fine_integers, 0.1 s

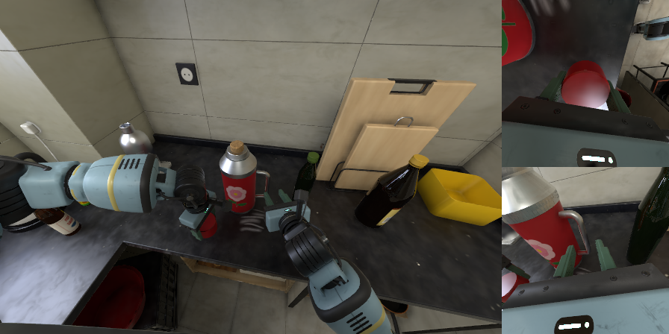R 518 -54 145, 91 25 -32, 27 -96 -1, 38. L 453 163 55, 0 0 -100, -95 33 0, 69. Base. Head 3 43. Camera 191 4 569, 73 3 -68, 5 -100 0
51844,-5427,14454,-24065,-3207,-17280,3837,45255,16275,5531,-18228,25584,-14,6853,0,0,0,462,7522

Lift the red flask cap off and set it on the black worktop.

51822,-5432,14397,-24074,-3206,-17272,3837,44705,16339,2731,-18225,25577,-39,5867,1,1,0,444,7513
